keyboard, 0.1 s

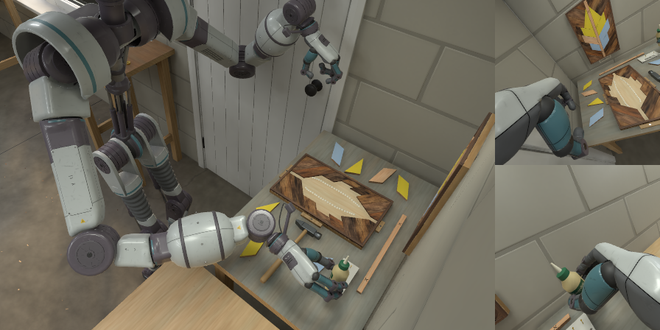R 270 924 458, 89 46 -6, 4 -20 -98, 37, tips 21 27 153, 29 83 154, 7 85 154. L 276 729 1110, 0 100 0, -89 0 46, 28, tips 24 -25 133, 25 -92 135, 8 -55 93. Base. Camera 1897, 2 73 69, 100 -3 0

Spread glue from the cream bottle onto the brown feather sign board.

R> a3 f5 s6 i3 l2 x15
